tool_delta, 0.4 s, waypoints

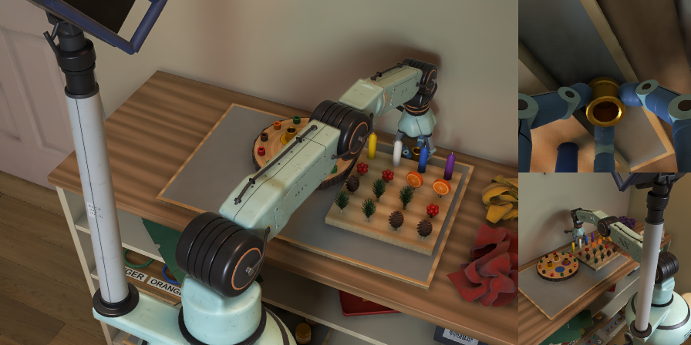R 364 1220 1381, 12 99 4, 99 -12 8, 25, tips 0 -21 146, 18 10 146, -18 10 146. Base. Camera 1258, -3 68 73, 100 4 0

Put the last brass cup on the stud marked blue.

R502506424503499462485t500511496i485492493m515492493
